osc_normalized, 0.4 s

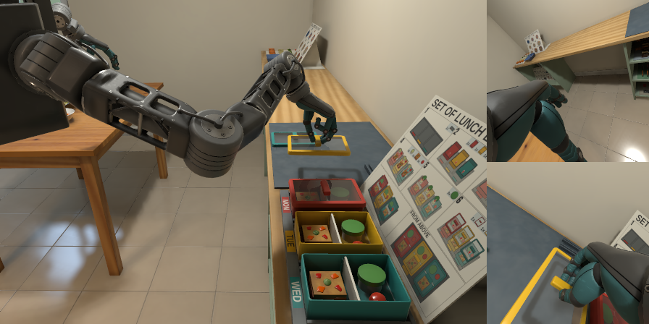R 600 -467 117, 1 0 -100, 64 -77 0, 11, tips 15 34 124, 24 60 125, 7 60 125, -10 43 56. L 380 382 238, 0 0 -100, -100 0 0, 96, tips 15 12 123, 21 -106 124, 4 -106 125, -13 -107 122. Base. Camera -177 -972 495, 62 65 -44, 71 -70 -3

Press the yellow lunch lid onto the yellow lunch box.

[-0.431, -0.396, -0.003, -0.006, 0.000, 0.024, 1.00, 0.000, 0.000, 0.000, 0.000, 0.000, 0.000, 0.000, 0.000, 0.000, 0.000, 0.000, 0.000, 0.000, 0.000, 0.000, 0.000, 0.000, 0.000, -1.00, 0.000, 0.000, 0.000, 0.000, 0.000, 0.000, 0.000, 0.000, 0.000, 0.000, 0.000, 0.000, 0.000, 0.000, 0.000]
